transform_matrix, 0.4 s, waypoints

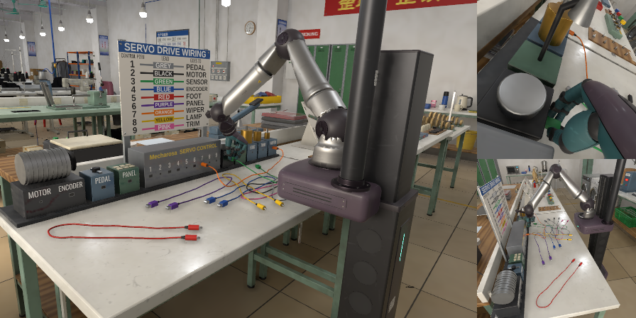R 573 -134 60, 18 -3 -98, -12 -99 0, 10, tips 12 34 124, 24 58 125, 7 60 125, -10 43 56, -22 42 51. Base. Camera -345 893 403, 63 -73 -25, -75 -66 4
matrix: 0.976 -0.119 0.181 0.573 -0.116 -0.993 -0.027 -0.134 0.183 0.005 -0.983 0.060; gripper: 0.010; thumb: 0.012 0.034 0.124; index: 0.024 0.058 0.125; middle: 0.007 0.060 0.125; ring: -0.010 0.043 0.056; little: -0.022 0.042 0.051
base: 0.000 0.000 0.000

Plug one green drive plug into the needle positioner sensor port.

matrix: 0.959 -0.213 0.186 0.586 -0.208 -0.977 -0.043 -0.131 0.191 0.003 -0.982 0.061; gripper: 0.000; thumb: 0.019 0.059 0.114; index: 0.021 0.045 0.120; middle: 0.006 0.047 0.119; ring: -0.011 0.044 0.056; little: -0.021 0.041 0.052
